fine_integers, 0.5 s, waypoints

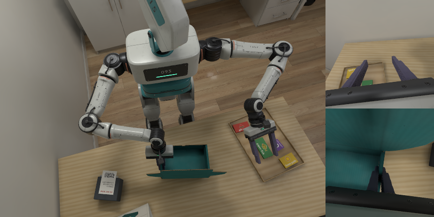R 514 -95 72, 34 -4 -94, -12 -99 0, 9. L 560 399 181, 77 19 -61, 24 -97 0, 80. Base. Camera 710 -34 1174, -43 -1 -90, 14 99 -7
51399,-9470,7190,30681,-1837,5390,874,55955,39922,18112,-27115,-3330,-13245,8011,0,0,0

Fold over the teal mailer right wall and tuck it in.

50781,709,6190,30703,-1890,5395,45,46458,44257,14112,-28635,-3883,-10094,7711,-12,1,2
